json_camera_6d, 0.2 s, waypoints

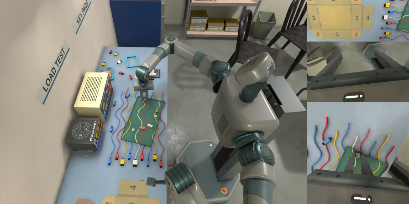R -62 -26 1368, 1 59 81, 100 -5 2, 22. L 79 373 772, 1 58 81, -10 -81 58, 128. Base. Camera 1119, -1 -58 -81
{"right": {"position": [-0.062, -0.026, 1.368], "rotation": [-0.050, -0.809, 0.586, 0.999, -0.049, 0.018], "gripper": 0.022}, "left": {"position": [0.079, 0.373, 0.772], "rotation": [-0.995, 0.089, -0.047, -0.100, -0.807, 0.582], "gripper": 0.128}, "base": [0.000, 0.000, 0.000]}

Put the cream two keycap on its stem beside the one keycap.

{"right": {"position": [-0.072, -0.025, 1.368], "rotation": [-0.051, -0.809, 0.586, 0.999, -0.048, 0.019], "gripper": 0.022}, "left": {"position": [0.079, 0.373, 0.772], "rotation": [-0.995, 0.090, -0.046, -0.100, -0.806, 0.584], "gripper": 0.128}, "base": [0.000, 0.000, 0.001]}
